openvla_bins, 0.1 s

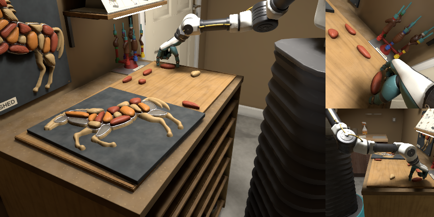R 24 -216 1324, 2 88 47, -96 -12 26, 58, tips 15 -3 124, 15 97 126, 6 43 74, -10 40 66, -21 40 59. Base. Camera 471, -1 -88 -47

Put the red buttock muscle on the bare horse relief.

128 128 128 128 128 128 154 128 128 128 128 128 128 128 128 128 128 128 128 128 128 128 128 128 128
